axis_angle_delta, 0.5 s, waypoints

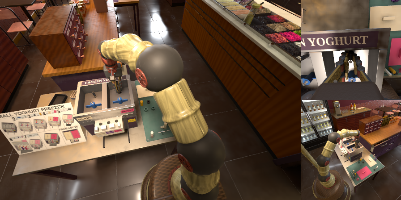R 625 265 252, 0 0 -100, 0 -100 0, 11. Base. Camera 47 178 888, 57 -12 -81, -21 -98 0

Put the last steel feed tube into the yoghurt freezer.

position: 0.0 0.0 -2.1; rotation: 0.84 0.53 0.04 0.1; gripper: 0.0
base: 0.0 0.0 0.0
